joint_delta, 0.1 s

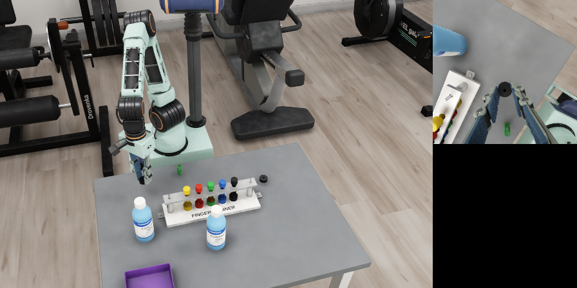R joints -30 -15 -47 121 -11 69 -145, 312 -134 1001, 1 1 -100, -73 -68 -1, 27. Torso joints 242. Base. Camera 1325 -162 2034, -72 20 -67, 26 97 1

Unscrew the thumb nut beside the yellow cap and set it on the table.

R519522482556503430533490
